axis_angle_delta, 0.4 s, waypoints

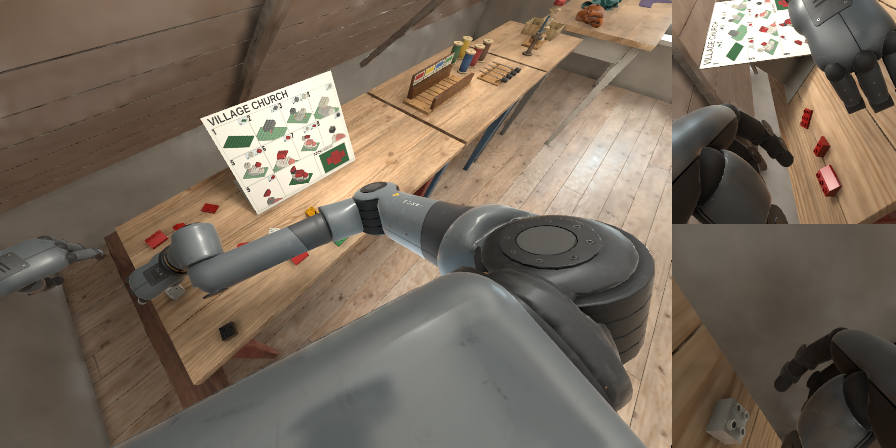R 441 268 74, 47 27 -84, -29 94 14, 35, tips 17 11 123, 27 82 125, 6 43 75, -13 40 67. L 490 368 179, 47 19 -86, -47 88 -6, 37, tips 17 -10 124, 27 -83 125, 6 -44 75, -13 -40 67. Camera 113 -28 603, 49 -23 -84, -43 -90 0

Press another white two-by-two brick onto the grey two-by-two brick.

right position: -0.1 1.5 -2.2; rotation: 0.10 -0.17 0.98 2.3; gripper: 3.4; thumb: 0.0 0.0 0.0; index: 0.0 0.0 0.0; middle: 0.0 0.0 0.0; ring: 0.0 0.0 0.0
left position: 0.2 3.1 0.3; rotation: 0.90 -0.42 0.13 0.4; gripper: 3.7; thumb: 0.0 0.0 0.0; index: 0.0 0.0 0.0; middle: 0.0 0.0 -0.1; ring: 0.0 0.0 0.0
